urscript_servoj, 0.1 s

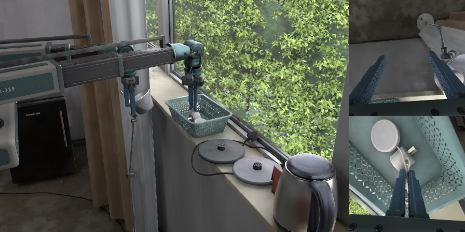R joints -11 185 185 0 -90 -42, 807 -21 59, 0 0 -100, -80 61 0, 4. L joints -10 46 84 0 -90 10, 573 82 60, 0 0 -100, 0 100 0, 80. Torso joints 709. Camera 240 -1341 677, 31 85 -41, 93 -36 -3
servoj([-0.1948, 0.185, 0.185, -0.0001, -1.5715, -0.7246]) # right
rq_move(241) # right
servoj([-0.1679, 0.046, 0.084, -0.0004, -1.5715, 0.1679]) # left
rq_move(0) # left
set_torso([0.709])

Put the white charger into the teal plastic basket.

rq_move(126) # right
